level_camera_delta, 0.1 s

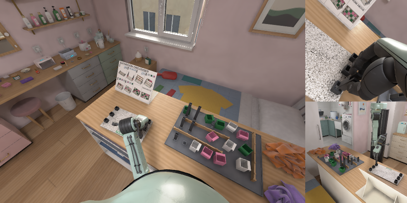R -86 716 420, 0 100 -1, 38 1 92, 15, tips 20 38 149, 31 73 149, 8 72 150, -13 52 67. Base. Camera 844, 0 73 69, 100 0 0

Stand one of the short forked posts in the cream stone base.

R496505502499498500485t499509497i500497499m500494497r500500500
